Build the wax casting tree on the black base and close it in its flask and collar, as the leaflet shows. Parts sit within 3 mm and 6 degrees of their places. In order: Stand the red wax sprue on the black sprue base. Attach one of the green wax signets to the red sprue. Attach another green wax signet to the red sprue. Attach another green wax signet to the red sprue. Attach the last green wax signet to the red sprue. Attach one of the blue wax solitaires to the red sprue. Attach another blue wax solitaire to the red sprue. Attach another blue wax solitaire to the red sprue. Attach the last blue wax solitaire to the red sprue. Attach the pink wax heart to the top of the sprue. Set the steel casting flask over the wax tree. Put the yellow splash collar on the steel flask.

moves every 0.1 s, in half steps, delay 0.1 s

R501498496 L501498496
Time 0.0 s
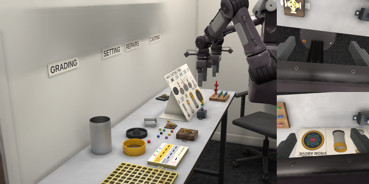C515 R616614758500600500464500407110e688525742 L579606669500600500536501593110e597503596

R501492496 L501494496
R501480496e496482501 L501480498e499484504
R502462499e498466501 L502464499e499466504
R502450499e498456499 L503452497e501458502
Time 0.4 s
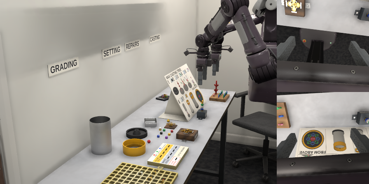C515 R616611758500600500464500407110e688524742 L579603669500600499536501593110e597502596

R503452497e496458499 L504452495e501460502
R501454496e496458501 L501454496e499460502
R501458496e495460503 L501460498e498462506
R501464498e495462503 L501464498e496462507
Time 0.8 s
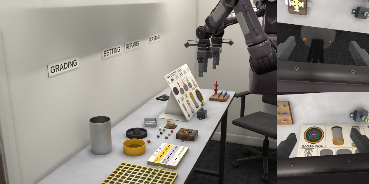C515 R616601758500600500464500407110e688514741 L580592669500600500536501593110e598492595

R501476498e494466507 L501476496e493466510
hold
hold
hold
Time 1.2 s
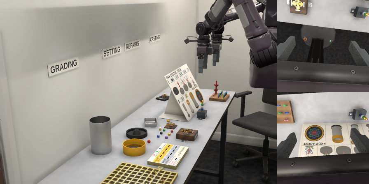C515 R616597758500600500464500407110e688508742 L579588669500600499536501593110e597486596

hold
hold
B501500501
B507502503
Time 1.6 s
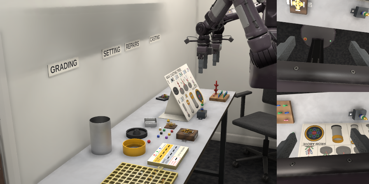C515 R616597758500600500464500407110e688508742 L579588669500600499536501593110e597486596

B516505508
R497498497 B525508512
B533511516
B540513519
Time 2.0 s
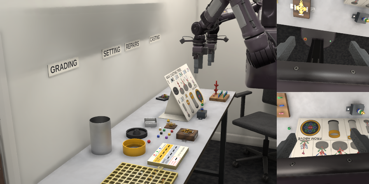C515 R608596757499600500466500406110e678508743 L573588668499600499534501594110e591486595

B544515522
L501498498 B546515523
B547516523
B545515522
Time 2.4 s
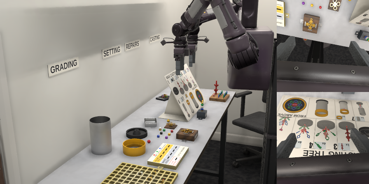C515 R574597753500600500473500404110e651508744 L546588662500600499527501596110e573486591

B542514521
B538512519
B533511516
B525508512
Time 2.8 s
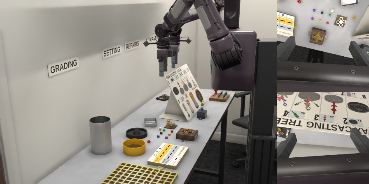C515 R547597748500600500479500402110e624508744 L525588655500600499521501598110e556486586

B516505508
B507502504
hold
hold
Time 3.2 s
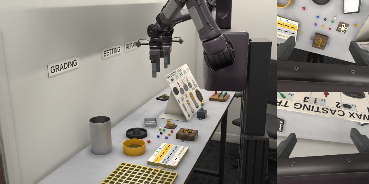C515 R538597746500600500481500402110e613508743 L518588653500600499519501598110e549486584

hold
hold
hold
hold
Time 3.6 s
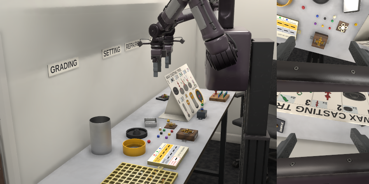C515 R540597746500600500481500402110e613508744 L519588653500600499519501598110e549486584

hold
hold
hold
R518494509500492500460 L495502480500496500500
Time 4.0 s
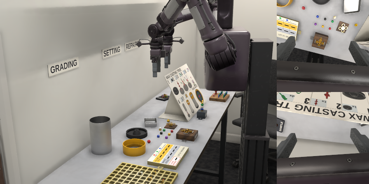C515 R539597746500600500481500402110e612508743 L519588653500600499519501598110e549486584

R536490520499482502460 L481506457500488500500
R559488533499468502460 L471510434500480500500e481506457
R581488544499456504460 L464512415500472500500e469514439
R592492551500446506460e576488459 L461514404500464500500e459522426
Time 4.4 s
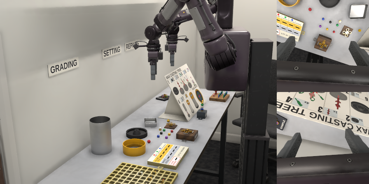C515 R549595753499600499499499400081e620508742 L513590643500600499508501600110e547486578

R593498553502438507460e569488453 L459516403500460500500e452534420
R591504555506434508460e567504463 L456516405500456500500e456542419
R586508555510432509460e564520472 L454516404499454502500e466544422
R582510554515430506500e562532478 L456516406498452501500e470550423
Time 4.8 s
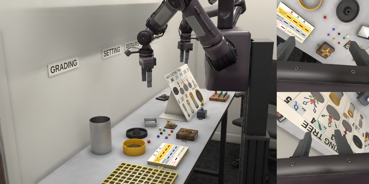C515 R569595765493600500545503411039e638507732 L504594621500600500476500597110e538493560

R580510556519430505500e557534476 L460516408498450499500e475552426
R578512555524432503500e555536476 L458514407500450500500e484552431
R576512555529432500500e553540473 L458514407499450502500e495544438
R572514554532434497500e551546473 L460516408498450501500
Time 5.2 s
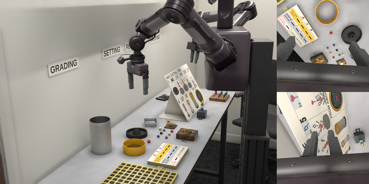C515 R586598778487599509583516447020e652515726 L494597601501600500442500581110e534504542

R572516556533436493500e547550474 L458514407498452501500
R569518557534438489500e539542473 L458514411499456502500
R565518556533440485500e539558478 L460514414500458500500
R565520556533442480500e539588488 L459514409498458499500
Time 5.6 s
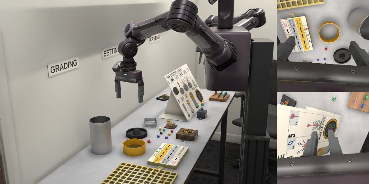C515 R601602790484595527598518496020e662525719 L485601582500600500417500556110e536511531

R569524559532442476500e535618493 L458516405498458501500
R572530562525440472500e516580500 L458514407499462502500
R573536564517440469500e500524506 L461514410500468500500
R571542564505442468500e484488527 L469512427498476499500
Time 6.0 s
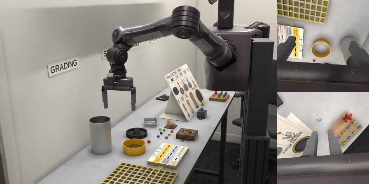C515 R617609804487591539591496541020e669545718 L475604561501600500404501528110e537516525

R568548563493442467500 L477508450498486501500
R557558562480444469500 L489504474499494502500
R548568559468450474500e403464610 L498500493
R533572545462458481500e381484614 L502498501
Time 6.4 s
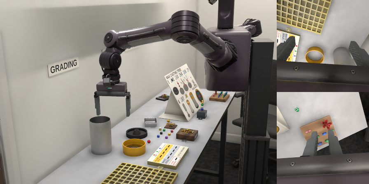C515 R630621818494597525563484576020e661540729 L471606552501600500402501519110e537519523

R517570528462468487500e371512603
R505554512475480493500
R504536499489492495500
R506516493496498499500
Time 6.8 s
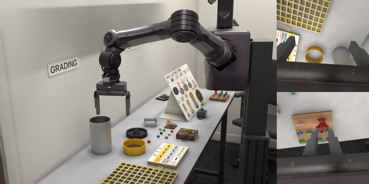C515 R633634824499600501545499589020e637541750 L471606553501600499402501519110e537519523

hold
R502498499
hold
hold
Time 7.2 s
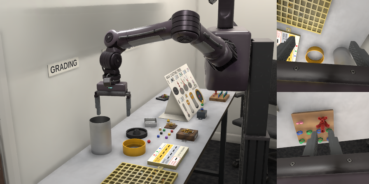C515 R634637823500600499544501590020e634542752 L471606552501600499402501519110e537519523

hold
hold
R502496494
R502496494
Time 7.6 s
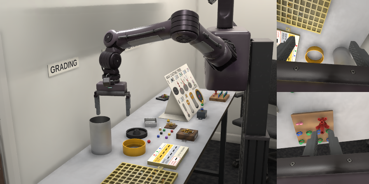C515 R633637823500600499544500590020e634543752 L471606552501600499402501519110e537519523

hold
hold
R502510499
R505522497502498501500
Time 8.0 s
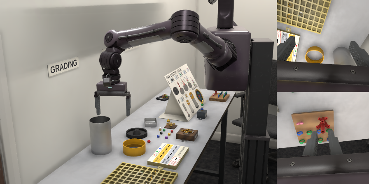C515 R634637823500600500544500590020e635542752 L471606552501600499402501519110e537519523

R503524497
R503522497
R502520499
R502518499
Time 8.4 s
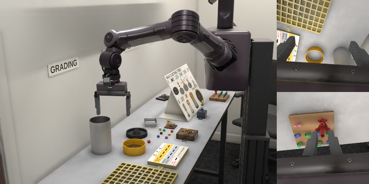C515 R634643823500600500543500590020e635544752 L471606552501600499402501519110e537519523

R501510498
hold
hold
R503498497500500500488
hold
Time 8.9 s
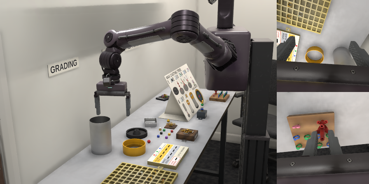C515 R634645823500600500543500590020e634545752 L471606552501600499402501519110e537519523

R501498498
hold
hold
hold
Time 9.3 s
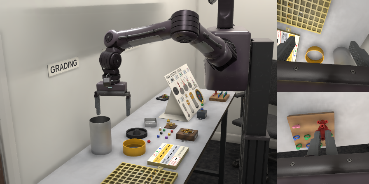C515 R634645823500600500543500590009e634545752 L471606552501600499402501519110e537519523

hold
R502498499500500500497
hold
R501498496
hold
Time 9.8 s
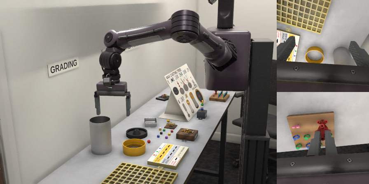C515 R634645823500600500543500590008e633545752 L471606552501600499402501519110e537519523

hold
hold
hold
R502484499
R501468498
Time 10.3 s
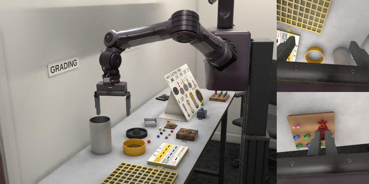C515 R634644823500600500543500590008e634545752 L471606552501600499402501519110e537519523

R500458494
R494454486499500504500
R475446464497500510500
R454442441493500517500e552472463
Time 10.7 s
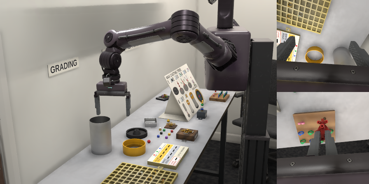C515 R632635821498600500543501590008e636541751 L471606552501600499402501519110e537519523

R439440421492500521500e559472454
R429442407489498524500e556466447
R422446399486498527500e550470448
R421450397484498529500e543474450
